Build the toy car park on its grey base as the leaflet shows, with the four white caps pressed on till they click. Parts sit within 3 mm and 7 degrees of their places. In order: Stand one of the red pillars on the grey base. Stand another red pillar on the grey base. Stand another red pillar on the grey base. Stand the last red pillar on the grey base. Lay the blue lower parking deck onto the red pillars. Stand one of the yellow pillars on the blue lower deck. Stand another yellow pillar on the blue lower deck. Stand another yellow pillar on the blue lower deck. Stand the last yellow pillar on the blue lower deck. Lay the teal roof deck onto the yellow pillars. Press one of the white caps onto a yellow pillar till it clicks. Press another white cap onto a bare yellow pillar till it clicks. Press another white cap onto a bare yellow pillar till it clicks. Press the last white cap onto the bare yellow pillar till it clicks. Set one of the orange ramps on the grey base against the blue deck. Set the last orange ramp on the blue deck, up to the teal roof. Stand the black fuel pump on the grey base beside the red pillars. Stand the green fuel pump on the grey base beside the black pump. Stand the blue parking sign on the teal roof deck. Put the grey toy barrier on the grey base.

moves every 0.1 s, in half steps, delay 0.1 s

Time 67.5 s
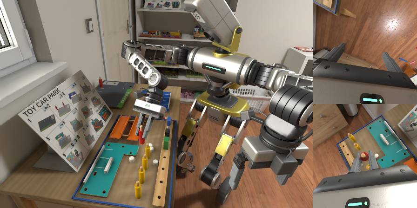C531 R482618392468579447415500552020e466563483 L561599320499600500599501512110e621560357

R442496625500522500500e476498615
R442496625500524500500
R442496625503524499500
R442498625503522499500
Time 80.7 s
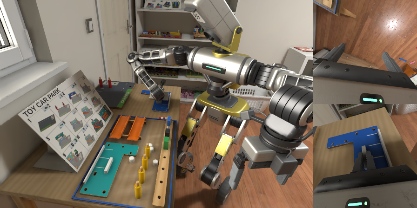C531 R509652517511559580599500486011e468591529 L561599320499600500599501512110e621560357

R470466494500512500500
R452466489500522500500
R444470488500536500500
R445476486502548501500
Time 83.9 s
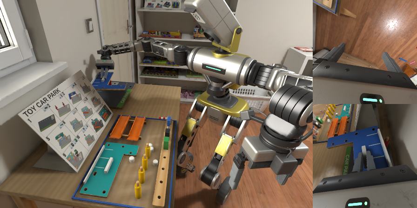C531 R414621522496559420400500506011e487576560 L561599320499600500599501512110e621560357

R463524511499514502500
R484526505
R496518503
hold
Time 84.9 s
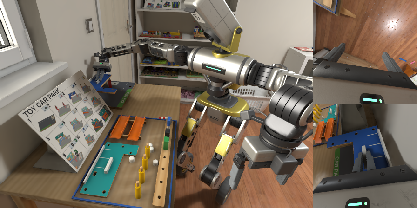C531 R408627525488559420401500514011e483577557 L561599320499600500599501512110e621560357

R502508501
R500510500
R500512500
R500510500
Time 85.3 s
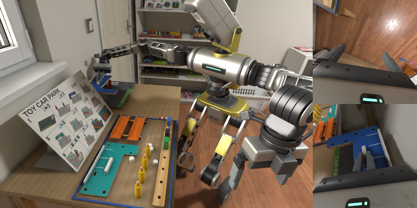C531 R408629525489559420401500514011e483578556 L561599320499600500599501512110e621560357

R502510501
R500510500
R500510500
R500510500
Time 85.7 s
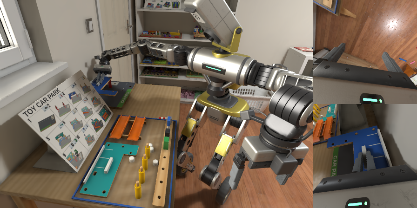C531 R408631525489559420401500514011e482578555 L561599320499600500599501512110e621560357

R502510501
R500510500
R500506500
hold
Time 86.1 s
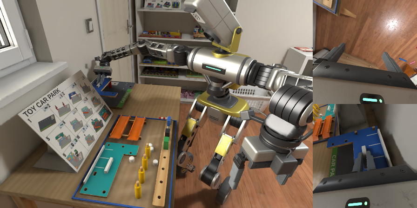C531 R408633525489559420401500514011e481578555 L561599320499600500599501512110e621560357

hold
R500504500500500500515
hold
hold
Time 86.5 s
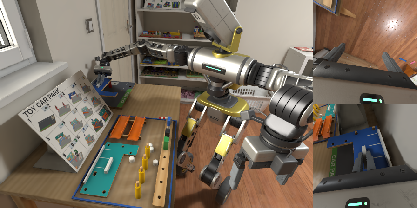C531 R408633525489559420401500514026e481578554 L561599320499600500599501512110e621560357

hold
R501496498
R501484498
R501470498
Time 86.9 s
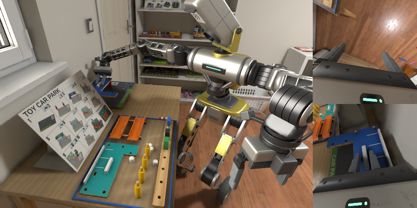C531 R408631524489559420401500514026e482578555 L561599320499600500599501512110e621560357

R508464488
R518466473
R531472451503498499500e536494536
R544478430504494500500e536496536
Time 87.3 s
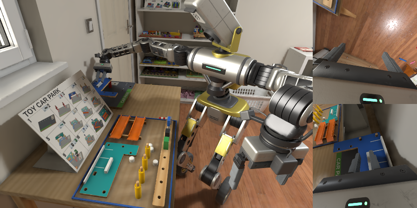C531 R412625519489559420401500513026e488576561 L561599320499600500599501512110e621560357

R557486412506490501500
R567492401507488499500
R572498395510484498500
R573500393510482498500
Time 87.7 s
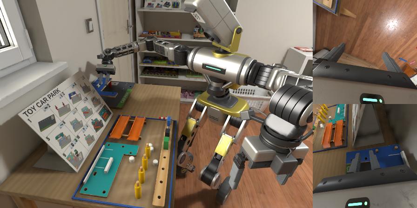C531 R424623498496564423400500505026e493574565 L561599320499600500599501512110e621560357

R573504393511482501500
R573506393511484501500
R573508393511484501500
R573510393511482501511
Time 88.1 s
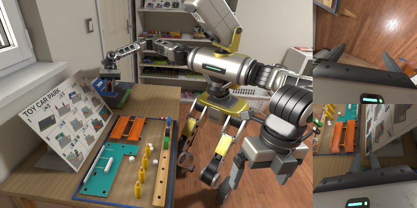C531 R439624475505570429400499493026e489573562 L561599320499600500599500512110e621560357

R572510395511482501500
R572510395511484501500
R572510395511484501500
R571508397510484503500
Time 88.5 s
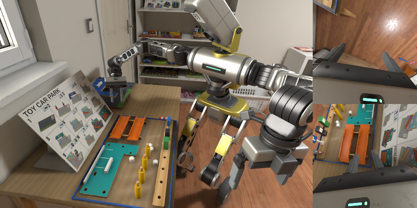C531 R456627449514577437402500478037e479577552 L561599320500600500599500512110e621560357

R571508397510484503500e445522417
R570508396510484503500e448518403
R570510396510484503500e452514389
R570510396510484503500e460512382
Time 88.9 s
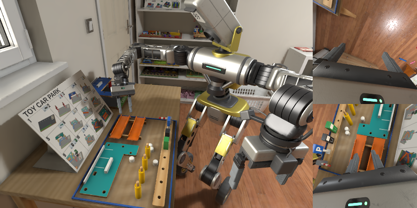C531 R471629427519582445406500467037e467581532 L561599320500600500599500512110e621560357

R570508396509484504500
R570510396509484504500
R569510398509486504500
R566508403507488504500
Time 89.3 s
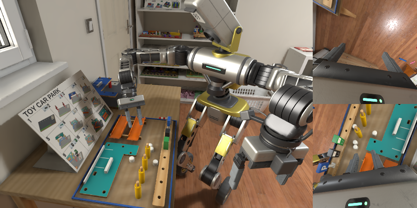C531 R483631407522585453409500457037e462583505 L561599320500600500599501512110e621560357

R557506417505492503500
R545504431502494501500
R532504449
R521502466499500502500
